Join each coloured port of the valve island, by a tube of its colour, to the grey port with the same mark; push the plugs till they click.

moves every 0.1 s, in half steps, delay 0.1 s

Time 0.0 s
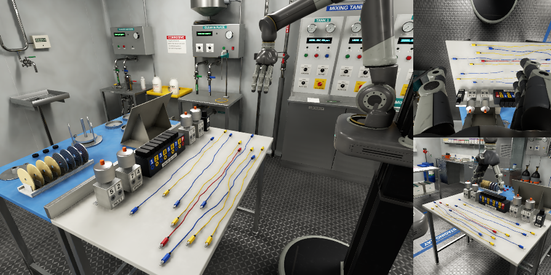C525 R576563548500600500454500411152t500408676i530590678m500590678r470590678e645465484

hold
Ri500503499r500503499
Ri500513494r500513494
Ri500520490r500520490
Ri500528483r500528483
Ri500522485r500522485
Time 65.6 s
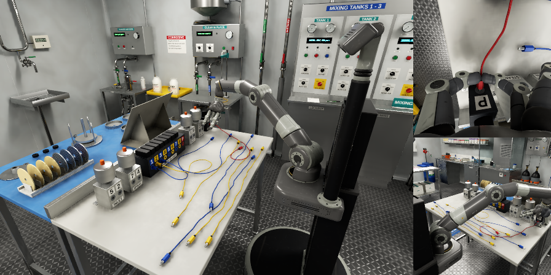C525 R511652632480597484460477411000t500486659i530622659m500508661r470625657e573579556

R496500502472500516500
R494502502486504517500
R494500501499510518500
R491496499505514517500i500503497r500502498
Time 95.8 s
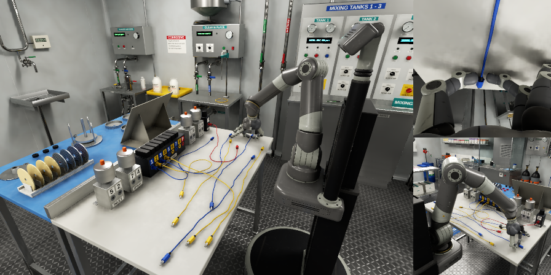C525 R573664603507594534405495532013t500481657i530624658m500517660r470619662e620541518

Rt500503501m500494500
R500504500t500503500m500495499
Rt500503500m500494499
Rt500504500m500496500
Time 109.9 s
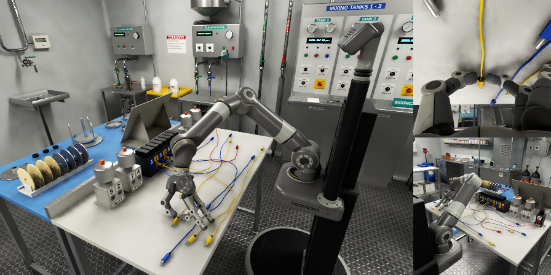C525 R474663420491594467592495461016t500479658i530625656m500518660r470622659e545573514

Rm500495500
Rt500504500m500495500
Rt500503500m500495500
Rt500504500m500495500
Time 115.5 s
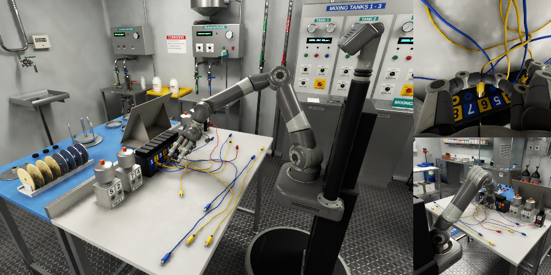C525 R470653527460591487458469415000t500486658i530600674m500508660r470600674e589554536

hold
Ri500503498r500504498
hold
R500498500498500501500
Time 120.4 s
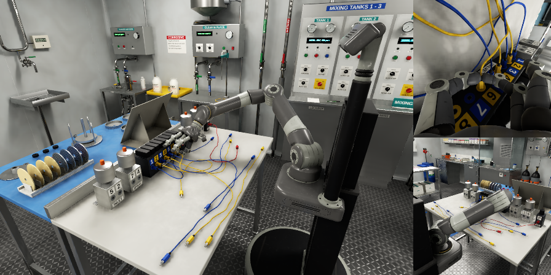C525 R461652530446565447468426442000t500486658i530596676m500508661r470595676e593582567

R491496515
R497496512
R496498510
R492496512
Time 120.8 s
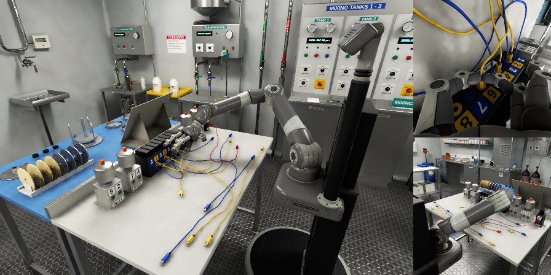C525 R460652531445565448468426441000t500486658i530596676m500509661r470595676e594582568

R489496515
R486496517
hold
R487496516
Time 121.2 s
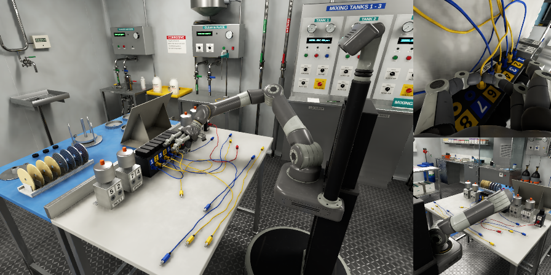C525 R460652531446565447468426441000t500486658i530596676m500509661r470595676e593582568

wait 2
R492498508t500505498i500502499m500493495r500502499
R496500502t500499499i500513493m500501497r500514492
R498500501t500492500i500525485m500510498r500523486
R501496502t500489501i500520487m500513499r500518489
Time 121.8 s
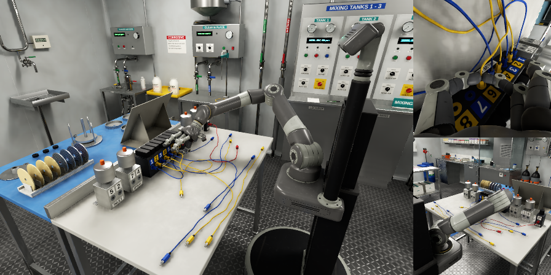C525 R460652531445565448468426441000t500486658i530599674m500509661r470599675e594582568

R507488506t500489502i500515488m500512501r500516489
R517478508t500492500i500508493r500510492
R533458510501504497500t500497499
R547440508502510495500t500500499
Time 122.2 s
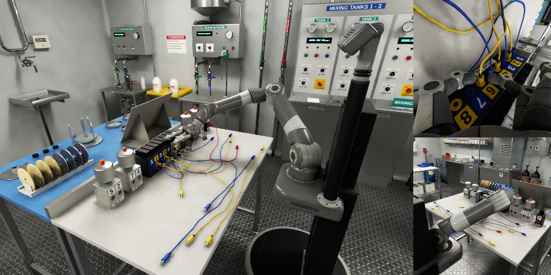C525 R462650533445565448468426441023t500475659i530621659m500522660r470621660e596580567

R556436500504520490500
R562442493506528484500r500501499
R563454489507530482500
R561464489506530482500
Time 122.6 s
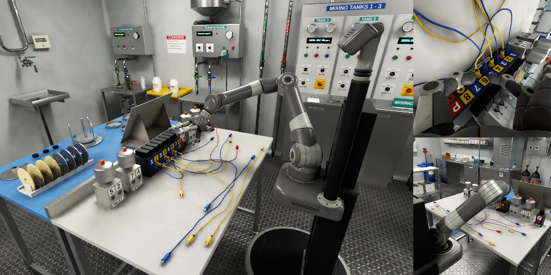C525 R474636533442571459454430445024t500475657i530624657m500523660r470624657e609563555

R560470492506532482500e545428396
R561474491507532482500
R557482491506528484500e533454403
R551488491504524485500e532474432
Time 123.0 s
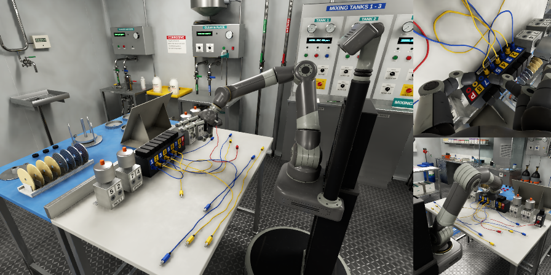C525 R488630532444580477433440456024t500475658i530624657m500523660r470625657e619546531

R550490496503522486500e533484449
R550490494505522487500e535490459
R551492493505524487500e537494469
R557492495506526484500e540498481
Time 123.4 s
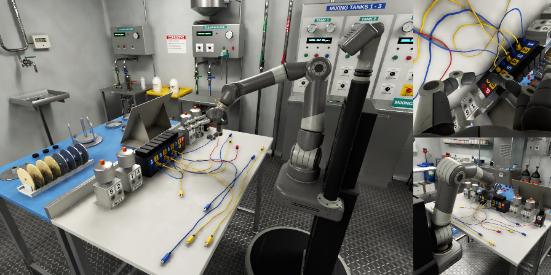C525 R499628530450586490420449468024t500475658i530624657m500523660r470625657e627541517

R563494495506528482500e544506501
R565498494506530482500e543514519
R566500496507532482500e538518527
R566502496507532482500e528516525
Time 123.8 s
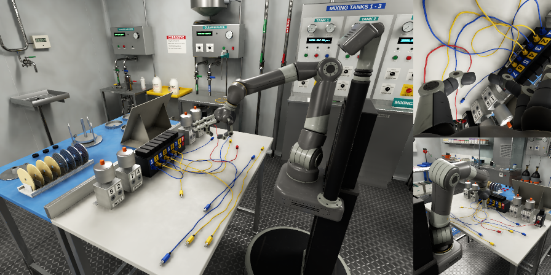C525 R513627529460591504409461485024t500475658i530624657m500523660r470625657e637543517

R564504497507532482500e520512517
R565508499507532482500e513508514
R565512499507532482500e507508517
R562516498507532482500e502508519
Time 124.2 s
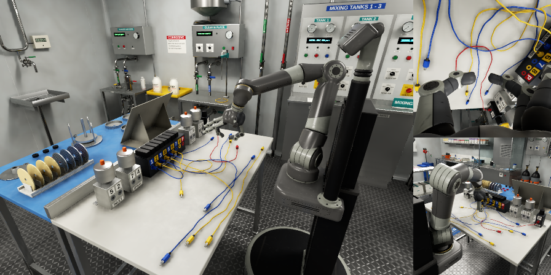C525 R528629529475595517404473507024t500475658i530624657m500523660r470625657e643546521

R562518498507532482500e495506519
R560522498507532480500e489506520
R559528501507532480500e483506522
R559536501507532482500e482506525
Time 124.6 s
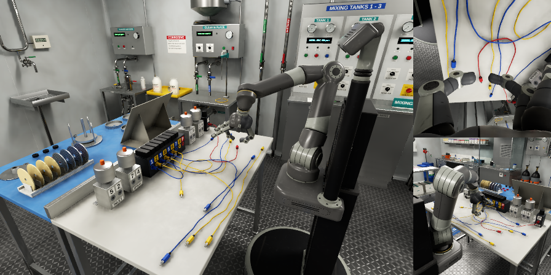C525 R543633529493596527406485530024t500475658i530624657m500523660r470625657e643547525

R561544500506532482500e479506528
R555556501504524485500e478516544
R544568501504516490500e480524554
R530560500501508493500e483516536
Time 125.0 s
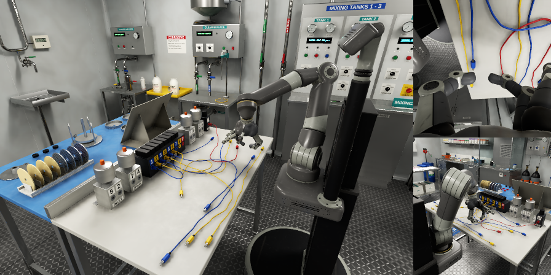C525 R556643529511594531414494550024t500475658i530624657m500523660r470625657e640550533

R513542501
R504522498500500500500
hold
R500500500
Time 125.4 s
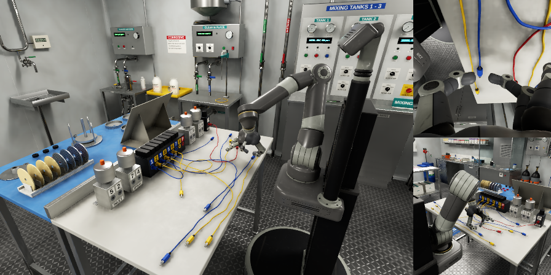C525 R560653529515594531415496553024t500475658i530624657m500523660r470625657e636552538

R500500500
Rt500501500m500498500
R503508501m500498499
R505520507500498500500t500502499i500497503m500495498r500497503
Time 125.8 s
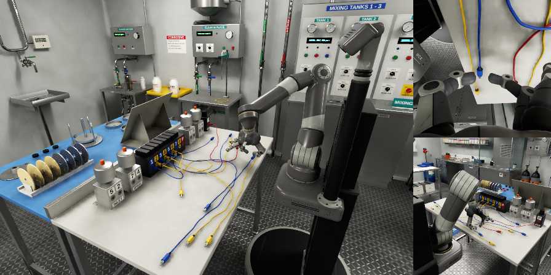C525 R560654529515594531415496553023t500475658i530624657m500522660r470625657e637552538

R506528508500496500500t500504500i500501500m500497500r500499500
R508534508t500501500i500499501m500498500r500499501
R507532506500498500500i500501499m500500501r500501499
R503526503m500499500
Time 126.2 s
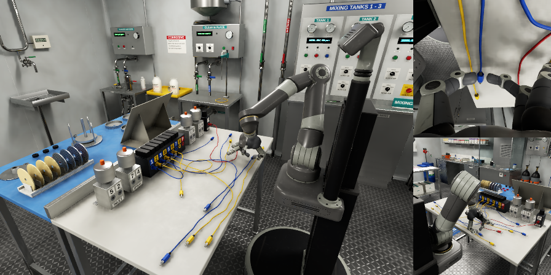C525 R562660531515594531414496552018t500478657i530623659m500519660r470621660e636552539

R503518501t500502499i500501499m500496498r500501499
R501512502t500500501i500503497m500499500r500502498
Rt500502500i500501499m500498499r500501499
Rt500503500i500497502m500496499r500498501
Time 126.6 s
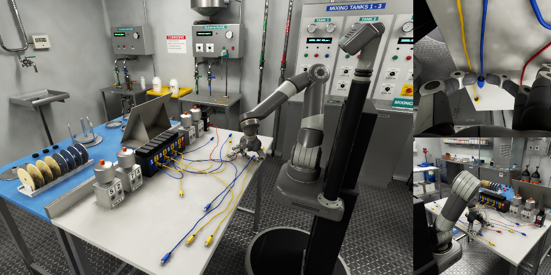C525 R562663531514594531414496551016t500478657i530623659m500517659r470622660e634552539

Rt500504499i500493506m500494497r500494505
Rt500501502i500502498m500503502r500505496
Ri500504496m500505502r500509492
Rt500500503m500501503r500508493
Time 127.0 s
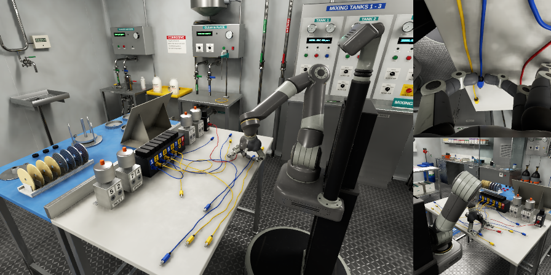C525 R562663531513594531414495551011t500480656i530622660m500515659r470619662e635553540

Rt500503502i500503497m500496501
Rt500504502
Rt500499502m500495500
Rt500498501i500502498m500495500
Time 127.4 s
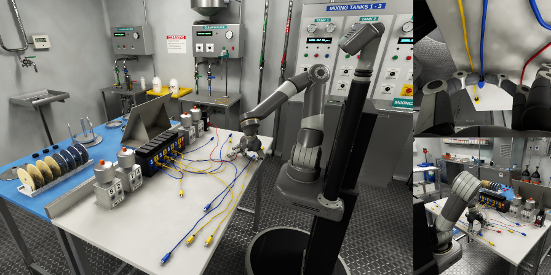C525 R562663531514594531414496551007t500483657i530623659m500513660r470622659e635553540

Rm500495500
Rm500495500
Rm500495500
Rm500495500
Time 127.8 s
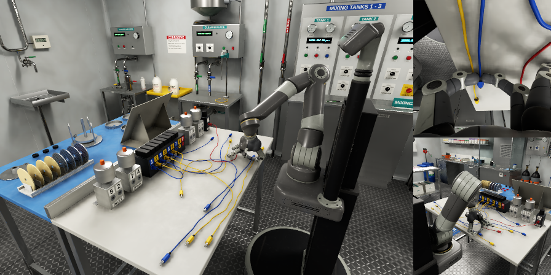C525 R562663531514594531414496551002t500482656i530622659m500508660r470623659e635553540

Rt500501501i500501499m500497498r500501499
Rt500503501i500498502m500496497r500498502
R500496500i500495504r500495504
R500482500i500494505r500495504
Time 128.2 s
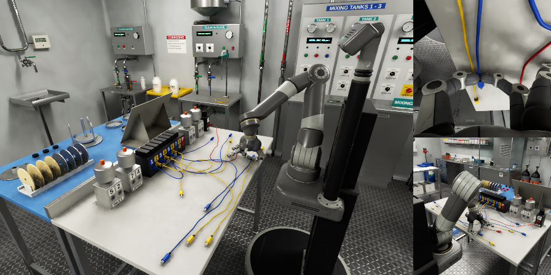C525 R562663531514594531414496551001t500482656i530622659m500506661r470621661e635553540

R500482500i500494505r500496503
R500490500i500495504m500496498
Ri500498501
Ri500500499r500504497
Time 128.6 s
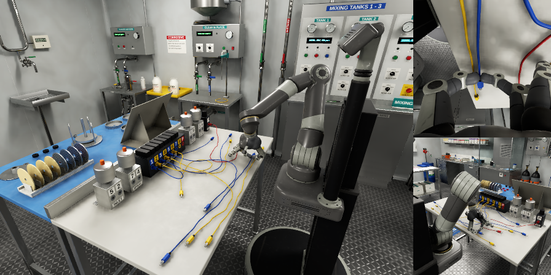C525 R562660531514594531414496551000t500483658i530615665m500506661r470612667e636553539

R500498500i500500499
R496474500500498500500i500496503
R489440500500496500500i500495504r500502498e522508506
R480420500499488503500i500495504m500495497r500500499e528522525
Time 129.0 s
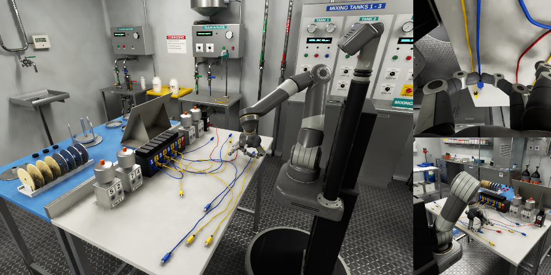C525 R561656531514594531414496550000t500483658i530613666m500506661r470615665e637553539

R470414500498476505500t500503499i500496503r500499500e525528533
R463420500498468505500t500504498i500496502m500494496r500500499e512530538
R459430500496466506500i500496502m500493496r500501500e504524529
R451442501497464508500t500504498i500495503m500493496r500501499e498512516
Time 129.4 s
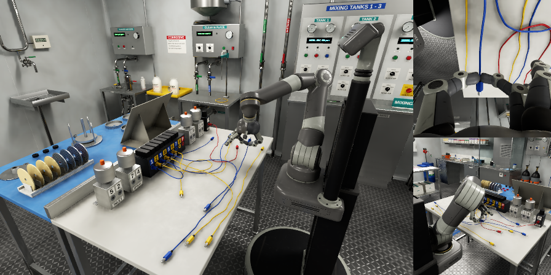C525 R554638531504595531406493533000t500483658i530607670m500505660r470608670e642559546

R447448499497464508500i500493504r500501499
R443454498497466508500i500493504m500493495r500497502
R437460501497466508500t500506497m500492495r500494503
R435466501499464507500i500496502r500495503
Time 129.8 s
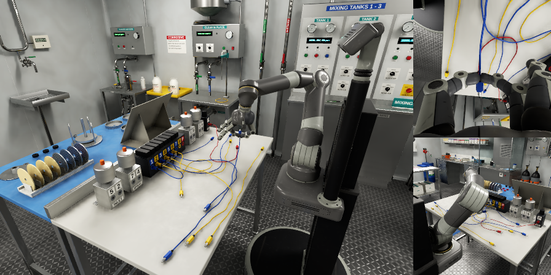C525 R542627531490596528401488507000t500483658i530600674m500505660r470608670e641561549

R433472500498464510500
R430480499498466510500t500505498r500495502e473504514
R429486502497466508500e471504513
R426492501497464508500
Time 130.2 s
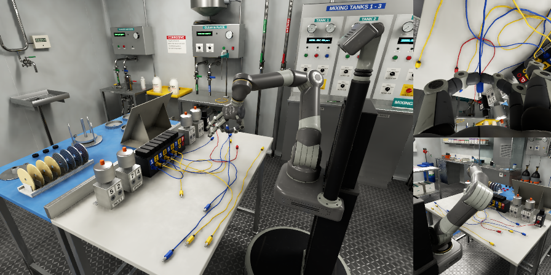C525 R526621531478595521404482480000t500484658i530597676m500505660r470601673e634561552

R427498503496464510500i500498500r500495502
R427504503496466510500
R427512503496466510500
R427520503498464510500
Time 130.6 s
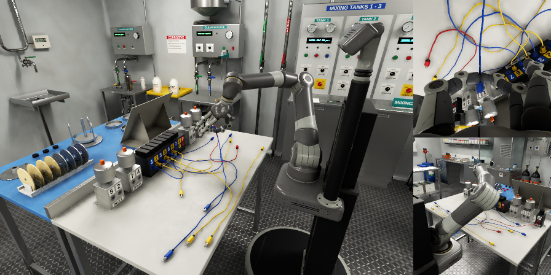C525 R510621531468594511414476455000t500484658i530595676m500505660r470596676e625565557

R430526504498464510500
R434532502496466510500
R436538503495466509500e455556543
R440544506495464509500
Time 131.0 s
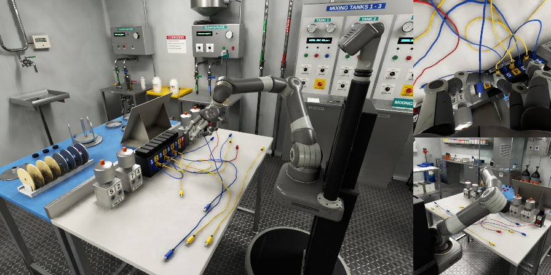C525 R494627531461592499431470435000t500484658i530595676m500505660r470595676e615572564

R444552506496464510500
R447562508498468510500
R449572507497472508500
R454572509498480505500e465560526
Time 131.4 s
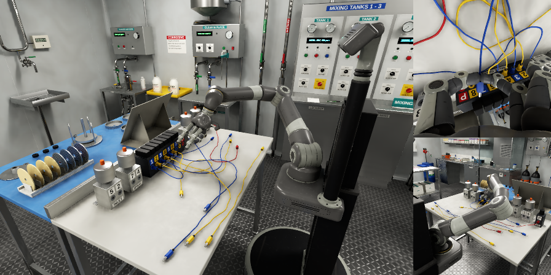C525 R481639533458590486452464420000t500484658i530595676m500505660r470595676e605585572

R465562510500490504500e473548518
R477544508
R485528506
R493514503500500500500i500499501m500492496r500499501
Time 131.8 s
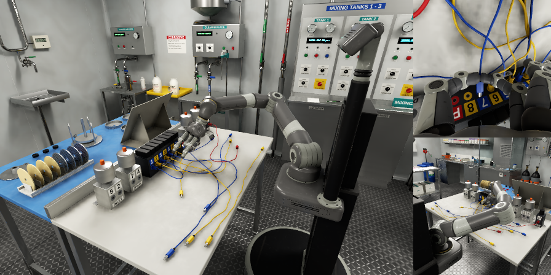C525 R474652534457589482459463417000t500484658i530595676m500505660r470595676e598595576

Rt500503498m500495497r500499500
R500500500t500502499i500504498m500496498r500504498
Ri500508496r500508496
Ri500509495r500509496
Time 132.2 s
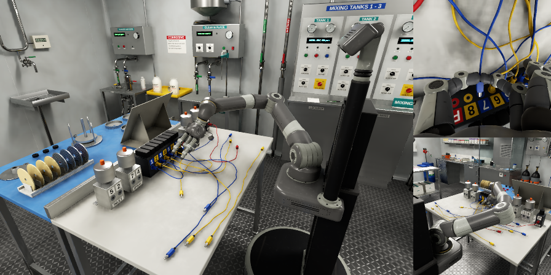C525 R473653535457589482459463417000t500484658i530597675m500505661r470597675e597596576

Ri500507496r500507496
hold
R500498500498500501500i500503498r500503498
R500496500494500502500
